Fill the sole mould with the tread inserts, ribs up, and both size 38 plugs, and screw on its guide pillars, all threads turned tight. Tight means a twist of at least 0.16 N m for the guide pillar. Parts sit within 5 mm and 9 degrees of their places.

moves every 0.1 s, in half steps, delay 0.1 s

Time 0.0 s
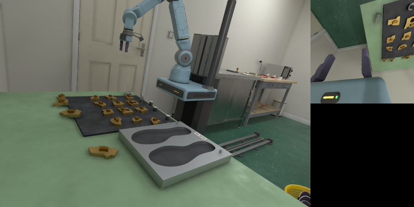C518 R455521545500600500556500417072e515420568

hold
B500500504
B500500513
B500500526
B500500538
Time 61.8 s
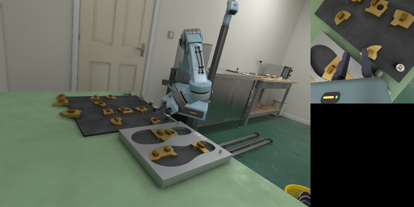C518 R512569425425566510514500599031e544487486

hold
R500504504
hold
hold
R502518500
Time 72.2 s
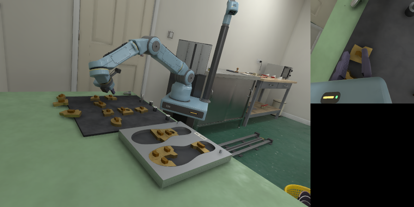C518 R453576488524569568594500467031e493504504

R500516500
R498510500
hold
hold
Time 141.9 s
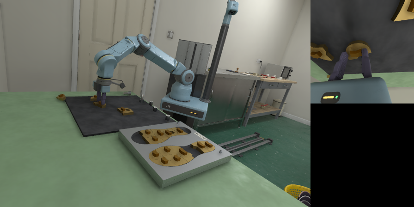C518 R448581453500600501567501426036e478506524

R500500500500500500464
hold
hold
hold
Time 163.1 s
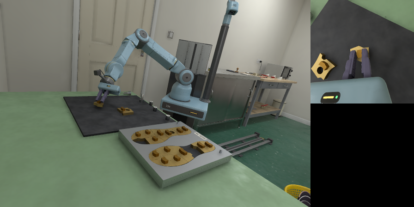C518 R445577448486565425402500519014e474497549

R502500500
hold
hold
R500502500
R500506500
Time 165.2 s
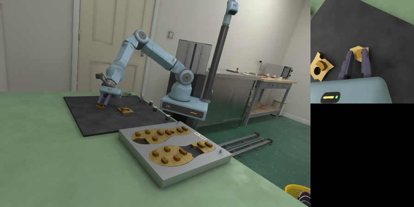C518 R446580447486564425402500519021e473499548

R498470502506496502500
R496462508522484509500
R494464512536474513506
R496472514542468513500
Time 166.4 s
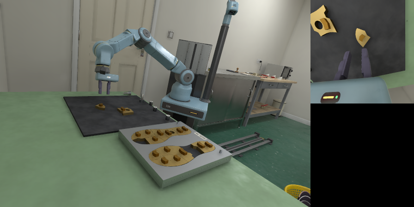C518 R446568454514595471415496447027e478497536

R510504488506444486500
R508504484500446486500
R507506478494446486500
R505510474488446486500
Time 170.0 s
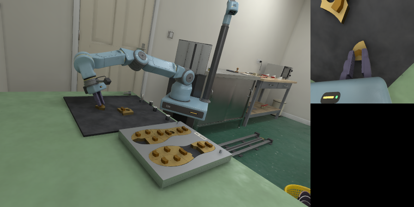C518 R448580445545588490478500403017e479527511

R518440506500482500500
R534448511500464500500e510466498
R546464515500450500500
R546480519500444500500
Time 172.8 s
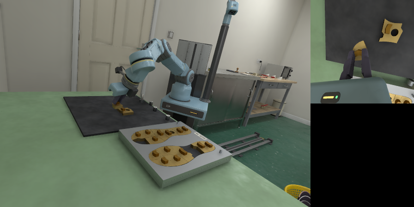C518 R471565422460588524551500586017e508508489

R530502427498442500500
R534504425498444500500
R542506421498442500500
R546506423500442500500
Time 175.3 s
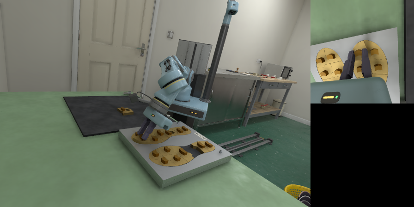C518 R499575379461588473443500582017e526525474

R500504500
hold
hold
R500502500500500500510
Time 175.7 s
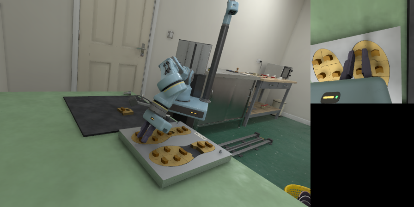C518 R499578379461588473443500582017e526526474

R500502500500500500507
hold
hold
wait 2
R498496502
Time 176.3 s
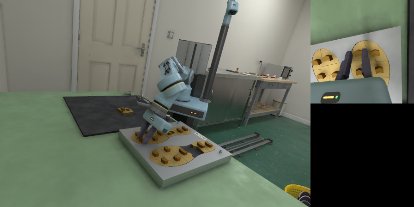C518 R499578379461588473443500582024e526527474

R498484502
R496472506
R489472526502500498500
R479476549e439440542
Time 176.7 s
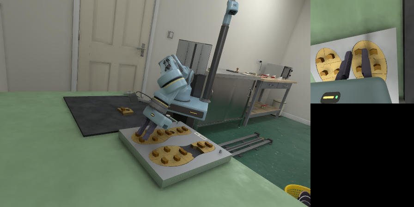C518 R499574381461588473443500582024e525524475

R474476563502502496510e428436556
R472482577e426434566
R464488591502500496500e424434578
R459492599504500494500e430440582
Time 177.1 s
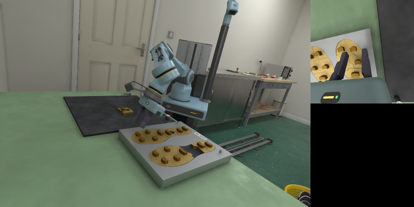C518 R492570396462589475444499583034e511510486

R459494599504500494500e436448582
R459496601504502494500e442454584
R459500601504502494500
R459502601504502494500
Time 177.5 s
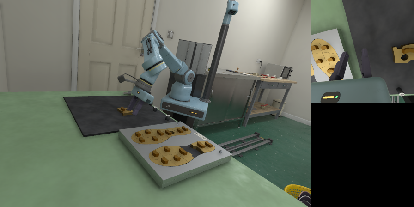C518 R484569418466591478444499583034e497498504

R459502599502500494500
R459506599502500494500e462476585
R461510595504502494500e466484581
R470512575
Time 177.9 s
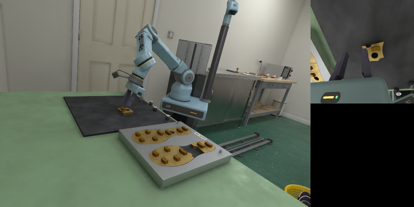C518 R475570440470593479444500583034e488491523

R481512550502500496500
R491508524
R496504508
hold
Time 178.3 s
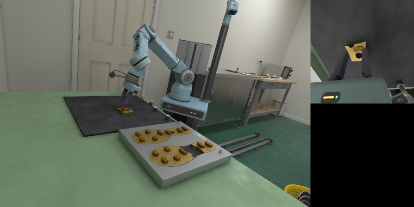C518 R471572449472594481445500583034e484489533

hold
R500520500
R500538502502500500500
R500538500
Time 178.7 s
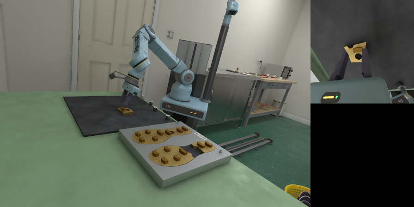C518 R471575449472594481445500583034e483490532

R502526500
R502516500
R500508498
R500504498
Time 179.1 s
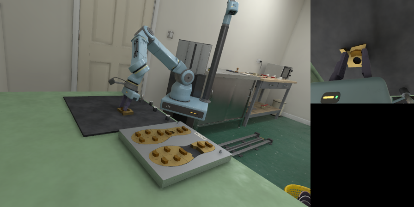C518 R471580449472594482445500583034e482493530

R500502500
R500500500500500502465
R500500500
R500500500500500500500
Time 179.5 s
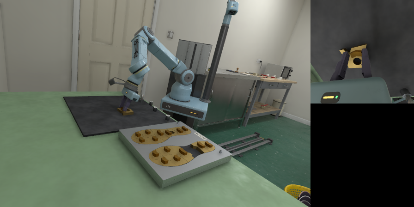C518 R471580449471594482445499583028e482493530

hold
hold
hold
R500486500e498498506
R504472496
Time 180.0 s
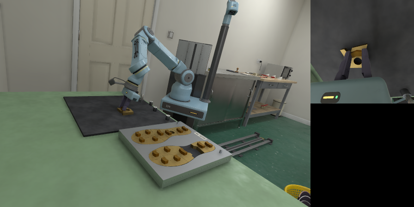C518 R471580449471594482445499583025e483493530

R529460473
R554458443
R570468426e536498439
R574480424500498500500e536510431
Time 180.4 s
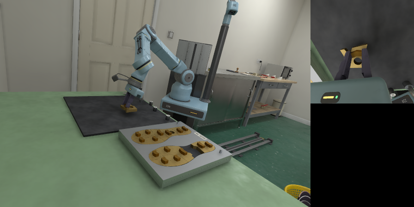C518 R477573443471594482445499583025e486491526

R574488422e540514429
R574490422e544516427
R574494422
R574496422
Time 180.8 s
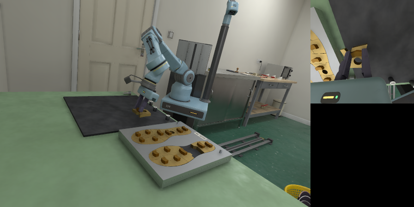C518 R493570426471594482444499583025e495493510

R574496422
R574496422498498500500e556532431
R576498422
R574500422
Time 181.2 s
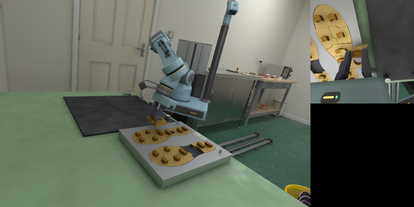C518 R509570409471594481444499583025e507499495

R574502422500498500500
R572504424
R566504430
R562504434
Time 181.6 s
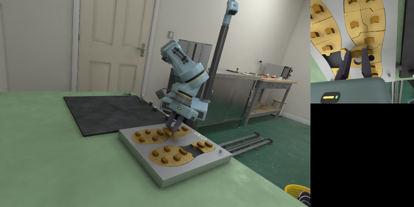C518 R525570392471594481443499582025e525508480

R551506445
R541510457
R523508473
R508504488
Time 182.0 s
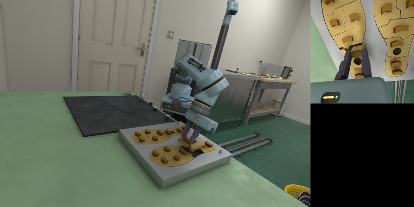C518 R537572380471594481443499582025e544521471

hold
hold
hold
R500500500
R500504498
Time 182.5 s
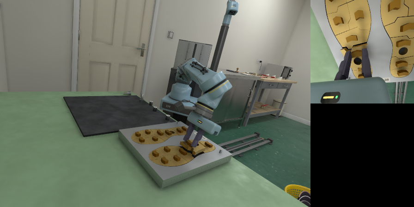C518 R538573378471594481443499582025e547524469

R500508498
R500508500
R500506500
R500506500
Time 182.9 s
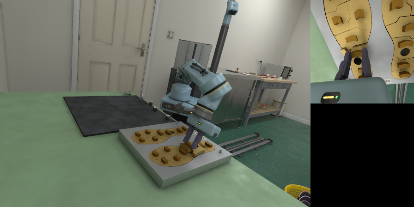C518 R538575378471594481443499582025e547525469

R500508500
R500508500
R500508500
R502506500
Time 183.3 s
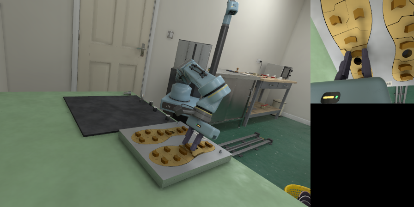C518 R538577378471594480443499582025e547526469

R500504500
hold
hold
R500500500500500500510
R500500500500500500507
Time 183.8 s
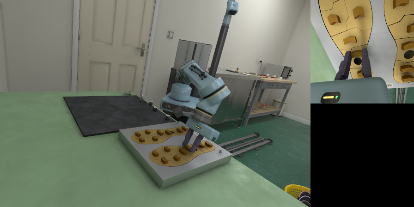C518 R538578378471594480443499582025e546526469

hold
hold
hold
R500500502
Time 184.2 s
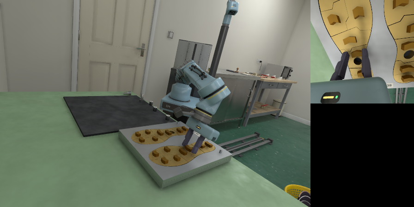C518 R538578378471594480443499582033e546526469

R498492504
R498478502
R496472518502510498500e480476509
R491476548504528494500
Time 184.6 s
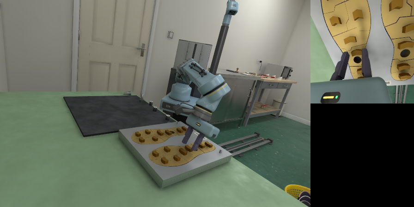C518 R538575378471594481443499582033e546524469

R482478572504542490500
R486486584504550488500
R490494588504554488500
R492496586502556488500
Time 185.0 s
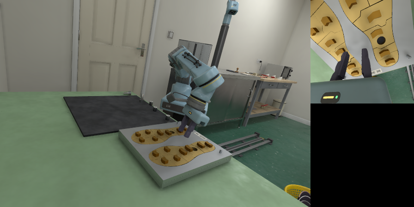C518 R535571394473596492473500596033e533512476

R496498582502558486500
R498498576500558486500e445470541
R500500572500558486500
R500502568498558486500
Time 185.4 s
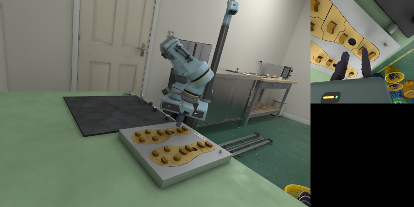C518 R534571412482598502515501599033e521502485

R502504562496556486500
R501506556494556488500
R499508550494558488500e451492541
R497512546492558488500e451496541
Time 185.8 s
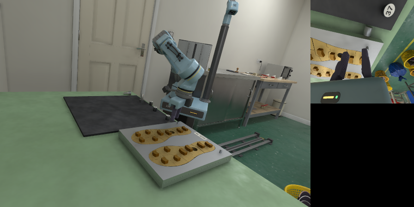C518 R534572425492600504555501584033e510497494

R493518542492554490500e457498537
R495522530494540494500e469502525
R496524518496526496500
R498516508498514498500
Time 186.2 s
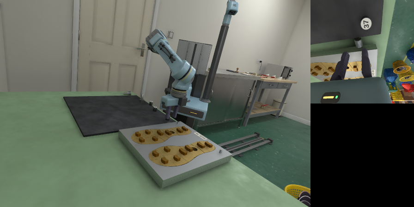C518 R533576433500600500580500560033e501497502

hold
hold
R500504500
R502518502
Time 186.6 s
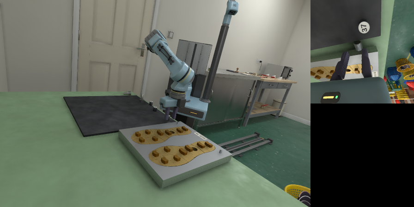C518 R532577433500600499583500556033e500497502

R504534504
R504534502
R502526500
R498516498
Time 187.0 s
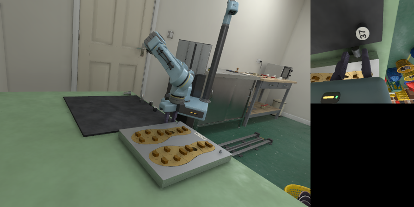C518 R533584434500600500583500556033e499500501

R494510498
hold
hold
R500500500500500500467
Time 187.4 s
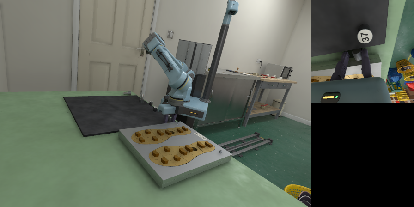C518 R532585434500600500582500557033e499501500

hold
hold
hold
hold
